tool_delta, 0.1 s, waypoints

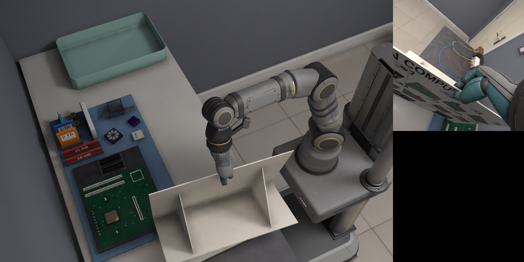R 56 1067 618, -3 97 26, 12 26 -96, 0, tips 12 32 104, 18 41 105, 6 44 104. Base. Camera 1398, -2 81 58, 100 2 0

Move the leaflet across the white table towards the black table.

R499529498500495480500t504521491i499494497m499493497 B500500500
